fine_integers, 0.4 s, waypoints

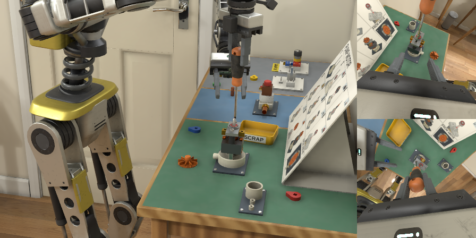R 486 -11 287, 1 -1 -100, 88 -47 1, 32. L 443 65 156, 34 -71 -61, -90 -43 1, 60. Base. Camera 944 -1324 753, -39 82 -42, 90 43 1
48640,-1104,28658,26815,16187,29,3231,44271,6507,15584,20839,-13100,10155,6013,0,0,0

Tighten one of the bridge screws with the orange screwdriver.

48688,-1118,28254,31302,2352,32,2242,44305,6499,15548,20839,-13095,10145,6013,-16,1,1
